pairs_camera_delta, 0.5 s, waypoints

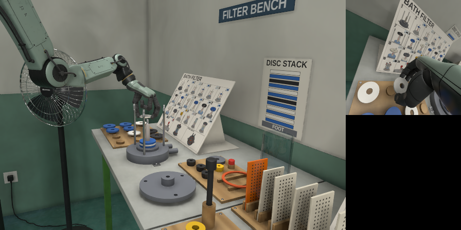R -125 -2 1212, -1 97 23, 99 4 -13, 48, tips 20 22 149, 31 89 150, 8 90 150, -13 48 75. Base. Camera 353, 1 -97 -23

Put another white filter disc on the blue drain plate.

position x=+11 y=-57 z=-106 rotation rx=+0.0 ry=+0.9 rz=+0.6 grip=-14 thumb thumb_x=+1 thumb_y=+13 thumb_z=-2 index index_x=+0 index_y=-7 index_z=-1 middle middle_x=+0 middle_y=-8 middle_z=-2 ring ring_x=+0 ring_y=+1 ring_z=-4 | base forward=+0 left=+0 turn_left=+0.0
